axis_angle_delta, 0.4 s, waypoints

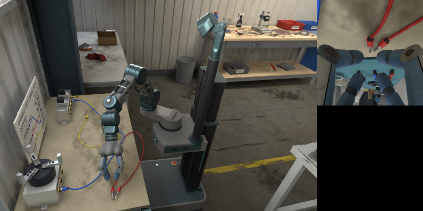R 443 405 79, 2 64 -77, -68 57 46, 36, tips 0 -27 158, 27 0 158, 0 27 158, -28 0 158. Base. Camera 416 1074 928, -20 -80 -56, -98 19 7

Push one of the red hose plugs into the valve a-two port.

position: 0.5 3.2 -2.8; rotation: 1.00 -0.07 -0.03 3.9; gripper: 3.5; index: 0.0 0.0 0.0; middle: 0.0 0.0 0.1; ring: 0.0 0.0 0.0
base: 0.0 0.0 0.0
